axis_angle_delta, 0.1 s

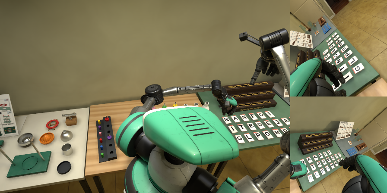R 496 -58 606, 0 0 -100, 100 -9 0, 96, tips 15 -12 123, 21 106 124, 4 106 125, -13 107 122, -28 104 102. L 574 23 266, 1 0 -100, -79 61 -1, 11, tips 15 -35 124, 24 -60 126, 6 -62 126, -10 -41 62, -21 -40 56. Base. Camera -283 -176 1049, 52 54 -66, 71 -70 0

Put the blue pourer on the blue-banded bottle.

right position: 0.0 0.1 0.0; rotation: -0.99 0.11 0.05 0.1
left position: 1.7 5.1 -0.4; rotation: -0.03 -0.30 0.95 3.7; gripper: 4.7; thumb: 0.0 1.9 0.0; index: 0.0 -1.8 0.0; middle: 0.0 -1.6 -0.1; ring: 0.0 0.0 0.2; little: 0.0 0.1 0.3
